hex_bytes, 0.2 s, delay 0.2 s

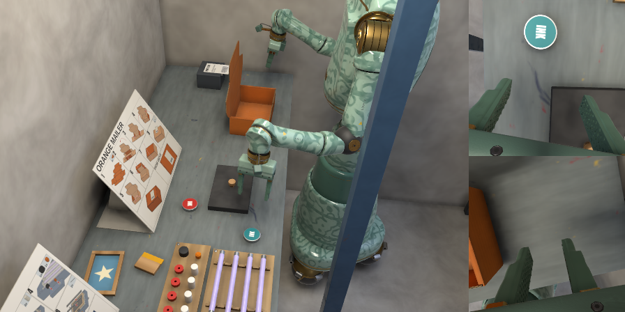R 157 1025 1760, -21 98 4, 17 0 99, 34. L 67 1054 1000, -9 97 -24, -95 -1 31, 76. Base. Camera 1968, 0 67 74, 100 -1 0

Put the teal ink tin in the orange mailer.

800800800800800800B0A8118018097FC7FC7EE4E1800800800
